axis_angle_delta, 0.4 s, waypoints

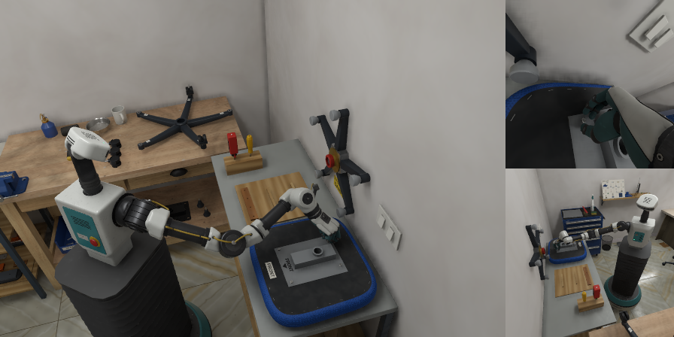R 370 -770 98, 0 0 -100, 0 -100 0, 16, tips 15 31 125, 25 63 126, 6 61 126, -10 41 61, -21 40 56. Base. Camera -663 -1017 1337, 68 37 -64, 42 -90 -7

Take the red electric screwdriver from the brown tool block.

position: 3.9 3.1 11.1; rotation: -0.04 0.28 0.96 8.5; gripper: 2.1; thumb: 0.0 -0.2 0.0; index: -0.1 0.2 0.0; middle: 0.0 0.3 0.0; ring: 0.0 0.0 0.4; little: 0.0 -0.1 0.3
base: 0.0 0.0 0.0
